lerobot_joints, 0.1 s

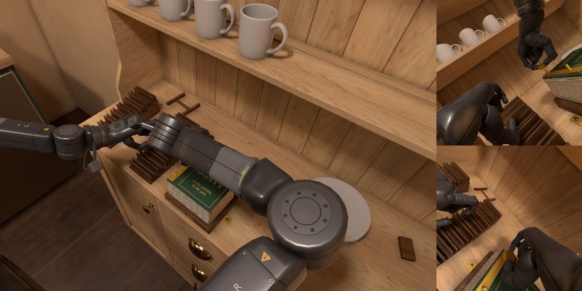R joints 109 22 -105 105 -114 71 -96, 497 -10 133, 0 0 -100, 99 11 0, 10, tips 17 30 106, 18 63 108, 7 45 63, -10 43 56, -22 42 51. L joints 69 62 -85 125 -3 -35 82, 506 134 111, 56 -30 -77, -67 37 -64, 20, tips 17 -23 106, 17 -71 108, 6 -43 74, -10 -40 66, -22 -39 60. Torso joints 299. Base. Camera 120 -296 726, 57 31 -76, 51 -86 3
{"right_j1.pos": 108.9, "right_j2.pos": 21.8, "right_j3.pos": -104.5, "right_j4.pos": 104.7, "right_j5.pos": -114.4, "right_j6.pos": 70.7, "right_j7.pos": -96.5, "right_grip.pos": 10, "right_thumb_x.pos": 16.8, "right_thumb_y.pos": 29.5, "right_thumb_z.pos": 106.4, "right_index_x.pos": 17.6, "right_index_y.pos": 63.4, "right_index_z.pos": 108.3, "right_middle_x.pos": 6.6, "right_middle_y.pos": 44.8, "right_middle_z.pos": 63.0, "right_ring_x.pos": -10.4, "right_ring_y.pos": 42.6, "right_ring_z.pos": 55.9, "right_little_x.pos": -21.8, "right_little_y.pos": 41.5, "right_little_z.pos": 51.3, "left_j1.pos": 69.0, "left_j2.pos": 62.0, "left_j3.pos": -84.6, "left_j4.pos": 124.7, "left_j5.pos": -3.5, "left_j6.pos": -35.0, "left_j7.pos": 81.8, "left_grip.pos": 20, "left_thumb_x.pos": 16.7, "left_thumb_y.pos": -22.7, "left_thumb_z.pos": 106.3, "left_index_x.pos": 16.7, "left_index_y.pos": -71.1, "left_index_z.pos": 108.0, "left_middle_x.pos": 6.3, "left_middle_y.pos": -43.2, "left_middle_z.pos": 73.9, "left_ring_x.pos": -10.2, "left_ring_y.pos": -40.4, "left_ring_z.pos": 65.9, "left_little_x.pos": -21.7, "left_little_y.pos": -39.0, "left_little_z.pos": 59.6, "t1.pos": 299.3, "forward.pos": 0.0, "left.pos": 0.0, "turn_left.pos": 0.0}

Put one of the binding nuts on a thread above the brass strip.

{"right_j1.pos": 108.4, "right_j2.pos": 21.6, "right_j3.pos": -104.8, "right_j4.pos": 104.8, "right_j5.pos": -115.1, "right_j6.pos": 70.5, "right_j7.pos": -96.0, "right_grip.pos": 0, "right_thumb_x.pos": 16.0, "right_thumb_y.pos": 33.4, "right_thumb_z.pos": 104.3, "right_index_x.pos": 19.2, "right_index_y.pos": 55.2, "right_index_z.pos": 104.5, "right_middle_x.pos": 6.6, "right_middle_y.pos": 44.9, "right_middle_z.pos": 62.9, "right_ring_x.pos": -10.2, "right_ring_y.pos": 42.5, "right_ring_z.pos": 55.8, "right_little_x.pos": -21.4, "right_little_y.pos": 41.5, "right_little_z.pos": 51.4, "left_j1.pos": 68.9, "left_j2.pos": 62.0, "left_j3.pos": -84.6, "left_j4.pos": 124.7, "left_j5.pos": -3.5, "left_j6.pos": -35.0, "left_j7.pos": 81.8, "left_grip.pos": 21, "left_thumb_x.pos": 16.7, "left_thumb_y.pos": -22.6, "left_thumb_z.pos": 106.2, "left_index_x.pos": 16.1, "left_index_y.pos": -71.4, "left_index_z.pos": 107.8, "left_middle_x.pos": 6.2, "left_middle_y.pos": -43.1, "left_middle_z.pos": 73.9, "left_ring_x.pos": -10.2, "left_ring_y.pos": -40.5, "left_ring_z.pos": 65.9, "left_little_x.pos": -21.2, "left_little_y.pos": -39.0, "left_little_z.pos": 59.3, "t1.pos": 299.3, "forward.pos": 0.0, "left.pos": -0.1, "turn_left.pos": 0.0}
